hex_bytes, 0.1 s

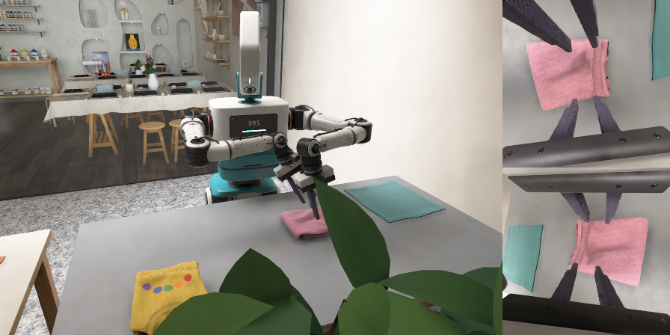R 225 606 1158, 49 87 -7, -84 45 -29, 40. L 259 608 1038, 27 96 0, 91 -25 31, 37. Base. Camera 1478, 0 38 92, 100 0 0

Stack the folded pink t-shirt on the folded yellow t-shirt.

8088697D97FA7F6807B0F7FC7877ED7AF8167FDAB1800800800
